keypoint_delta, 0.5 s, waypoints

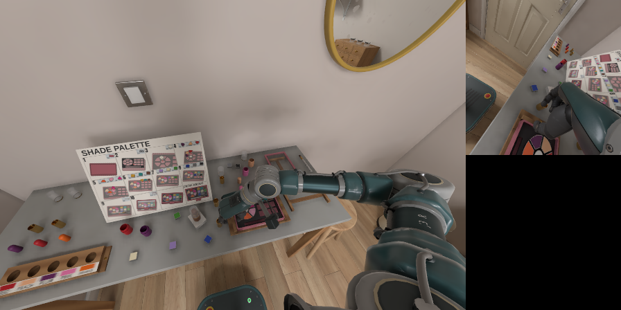R -6 556 213, 0 100 1, -98 0 -18, 20, tips 15 22 125, 15 71 126, 6 43 74, -9 40 66, -21 39 59. Base. Camera 630, 0 72 69, 100 0 0

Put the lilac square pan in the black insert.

R312516443492500499502499496t500500500i500500500m500500500r500500500l500500500 B500500500
